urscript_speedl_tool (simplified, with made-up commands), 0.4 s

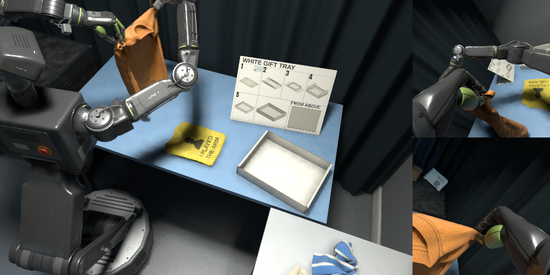R -203 638 1207, -34 86 39, -56 -52 65, 1, tips 13 37 125, 22 53 126, 1 53 127, -13 47 122, -27 49 110. L -301 633 950, 36 92 12, -88 38 -29, 0, tips 14 -38 125, 21 -52 126, 4 -53 126, -13 -48 122, -27 -49 109. Base. Camera 1892, 1 78 63, 100 -1 0

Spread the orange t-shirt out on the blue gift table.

right: speedl(in_tool([-0.054, -0.065, -0.077, -0.06, -0.01, 0.03]), a=5)
right: rq_move(255)
right: set_thumb([0.000, 0.000, 0.000])
right: set_index([0.000, 0.000, 0.000])
right: set_middle([0.000, 0.000, 0.000])
right: set_ring([0.000, 0.000, 0.000])
right: set_little([0.000, 0.000, 0.000])
left: speedl(in_tool([0.068, -0.091, 0.004, 0.15, 0.03, 0.09]), a=5)
left: rq_move(255)
left: set_thumb([0.000, 0.000, 0.000])
left: set_index([0.000, 0.000, 0.000])
left: set_middle([0.000, 0.000, 0.000])
left: set_ring([0.000, 0.000, 0.000])
left: set_little([0.000, 0.000, 0.000])
set_base([0.000, 0.000, 0.000])
